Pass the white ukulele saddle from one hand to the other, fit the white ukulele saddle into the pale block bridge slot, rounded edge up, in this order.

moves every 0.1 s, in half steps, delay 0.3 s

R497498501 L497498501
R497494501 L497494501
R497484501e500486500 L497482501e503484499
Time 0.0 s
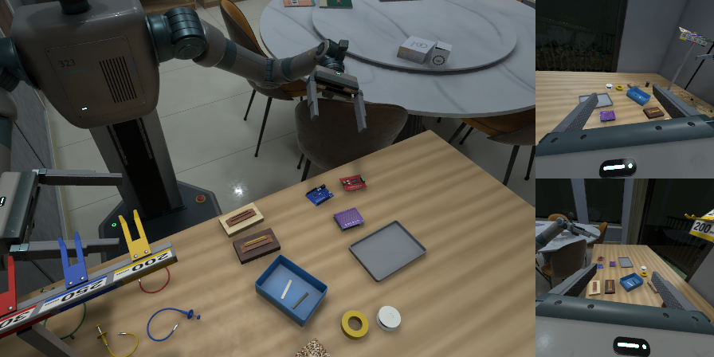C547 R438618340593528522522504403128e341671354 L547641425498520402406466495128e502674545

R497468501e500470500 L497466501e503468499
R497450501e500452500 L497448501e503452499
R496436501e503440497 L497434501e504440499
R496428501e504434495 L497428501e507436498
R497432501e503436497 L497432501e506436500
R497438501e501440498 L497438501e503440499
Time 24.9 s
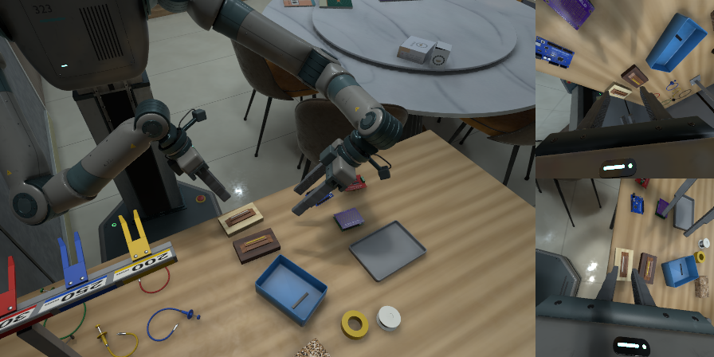C547 R472673395548588498544474414031e369656379 L518669385439579493487481403070e536628472

hold
hold
hold
hold
hold
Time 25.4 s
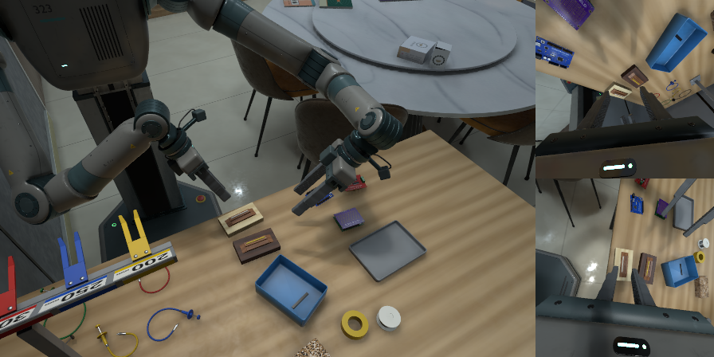C547 R472673395548588498544474414031e369657380 L518669385439579493487481403070e536628471

hold
hold
hold
hold
hold
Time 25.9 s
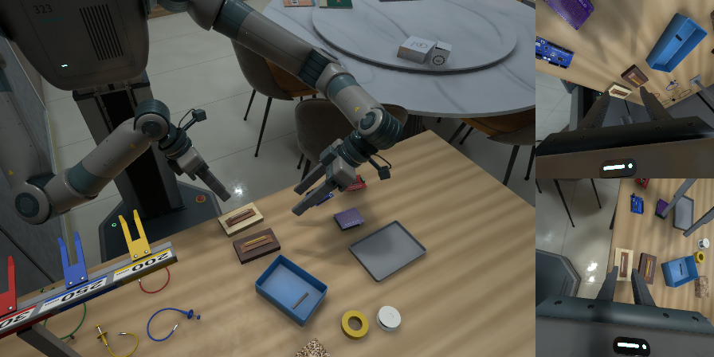C547 R472673395548588498544474414031e369657380 L518669385439579493487481403070e536628472

done
